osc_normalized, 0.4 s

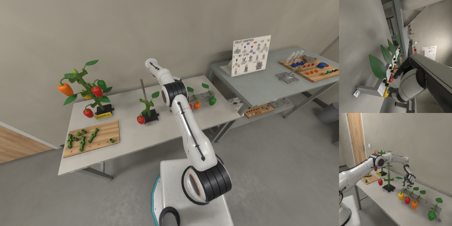R 660 26 160, -63 -20 -75, 25 -97 5, 19, tips 22 38 176, 22 94 178, 8 62 105, -14 57 93, -30 55 84. Base. Camera 16 150 801, 60 -6 -80, -9 -100 0

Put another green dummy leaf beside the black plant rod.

[0.000, 0.000, 0.000, 0.000, 0.000, 0.000, 0.72, 0.001, -0.027, 0.009, -0.006, 0.041, 0.006, -0.003, 0.001, 0.021, -0.003, -0.007, 0.020, 0.000, 0.000, 0.013, 0.000, 0.000, 0.000]
